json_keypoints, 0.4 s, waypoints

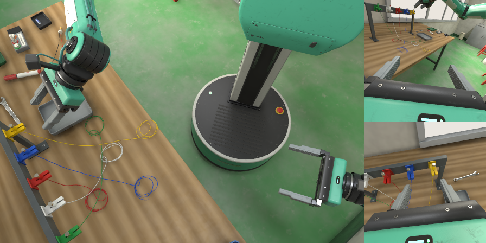R 566 -562 278, 58 -55 -60, -64 -76 7, 67. L 507 71 207, -7 -98 -19, -100 6 6, 110. Camera 747 -146 871, -40 -11 -91, -29 96 1
{"right": {"points": [495.7, -496.2, 350.4, 593.7, -528.5, 275.3, 537.7, -595.0, 281.4]}, "left": {"points": [515.4, 188.1, 230.6, 442.5, 74.4, 211.6, 572.0, 67.0, 203.2]}}

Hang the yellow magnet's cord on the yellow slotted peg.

{"right": {"points": [496.3, -478.1, 422.3, 586.8, -452.3, 323.6, 529.1, -568.3, 325.4]}, "left": {"points": [516.2, 188.1, 230.3, 443.3, 74.4, 211.3, 572.8, 66.9, 203.1]}}
